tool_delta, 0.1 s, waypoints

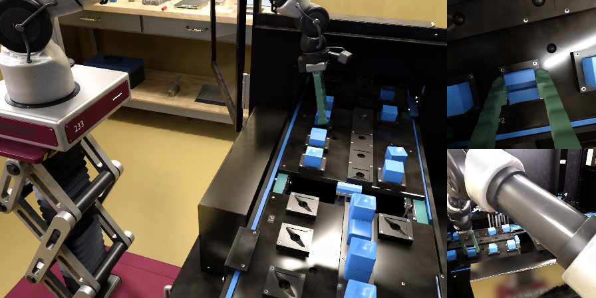R 278 500 923, 24 97 -9, -32 -1 -95, 36. Camera 706, 0 55 83, 100 0 0

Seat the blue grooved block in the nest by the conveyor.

R500500500499499500525
